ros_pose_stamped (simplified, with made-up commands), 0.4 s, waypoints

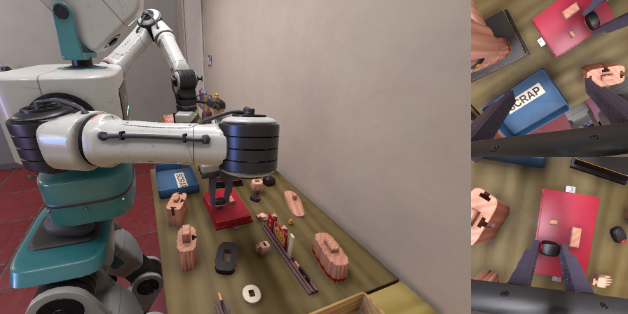R 381 -37 66, 0 20 -98, 100 2 0, 37. L 320 120 163, 0 0 -100, -41 -91 0, 128. Base. Camera 199 -684 518, 31 86 -41, 94 -33 1
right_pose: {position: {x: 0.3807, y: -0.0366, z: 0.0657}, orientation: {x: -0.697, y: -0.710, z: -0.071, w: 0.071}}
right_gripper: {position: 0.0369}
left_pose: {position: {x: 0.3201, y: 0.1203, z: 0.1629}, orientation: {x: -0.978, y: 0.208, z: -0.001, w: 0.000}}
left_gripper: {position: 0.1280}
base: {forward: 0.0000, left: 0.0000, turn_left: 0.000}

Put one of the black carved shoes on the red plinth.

right_pose: {position: {x: 0.3821, y: -0.0346, z: 0.0570}, orientation: {x: -0.694, y: -0.713, z: -0.071, w: 0.071}}
right_gripper: {position: 0.0271}
